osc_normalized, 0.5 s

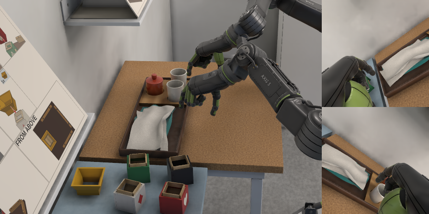R 520 18 152, 21 3 -98, 98 -1 21, 50, tips 15 2 124, 15 92 125, 6 43 74, -10 41 66, -21 39 59. L 518 216 153, 21 -3 -98, -98 -1 -21, 51, tips 15 -2 124, 15 -92 125, 6 -44 74, -10 -40 66, -21 -39 60. Base. Camera 366 1485 937, 17 -84 -52, -99 -16 -6

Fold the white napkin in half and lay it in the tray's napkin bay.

done
